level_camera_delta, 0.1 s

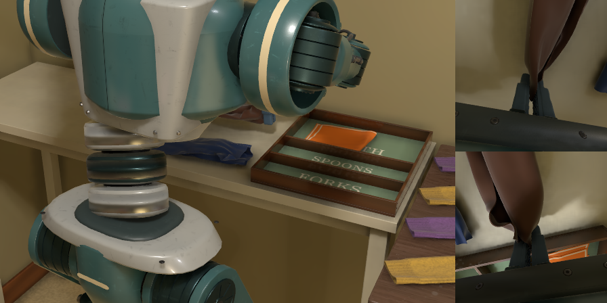R 104 670 1444, 13 99 -1, 43 -5 90, 4. L -111 671 1544, -8 99 8, -43 3 -90, 7. Base. Camera 719, 0 46 89, 100 -1 0

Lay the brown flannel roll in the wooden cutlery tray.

R502496496500500500501 L502496496500500500499 B500500500
